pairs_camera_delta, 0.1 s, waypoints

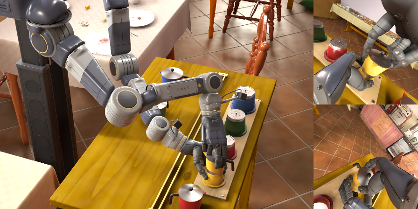R 190 166 1560, 0 81 59, 12 59 -80, 56, tips 14 11 124, 24 83 125, 6 83 125, -10 43 56, -22 42 51. L 188 223 1603, 38 85 -36, -90 25 -36, 49, tips 16 -13 124, 24 -75 125, 6 -80 125, -10 -41 57, -21 -40 52. Base. Camera 1159, 0 -81 -59

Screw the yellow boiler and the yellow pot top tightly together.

R: position x=+0 y=-2 z=+0 rotation rx=+0.0 ry=+10.5 rz=+7.7 grip=-15 thumb thumb_x=+5 thumb_y=+45 thumb_z=-14 index index_x=-3 index_y=-25 index_z=-5 middle middle_x=+0 middle_y=-23 middle_z=-6 ring ring_x=+0 ring_y=-1 ring_z=+0 little little_x=+1 little_y=+0 little_z=+0 | L: position x=+0 y=-1 z=-1 rotation rx=+0.1 ry=+0.0 rz=-0.7 grip=-14 thumb thumb_x=+3 thumb_y=-45 thumb_z=-14 index index_x=-3 index_y=+24 index_z=-7 middle middle_x=-1 middle_y=+23 middle_z=-7 ring ring_x=+0 ring_y=+0 ring_z=-1 little little_x=+0 little_y=-1 little_z=-1 | base forward=-1 left=+1 turn_left=+0.0
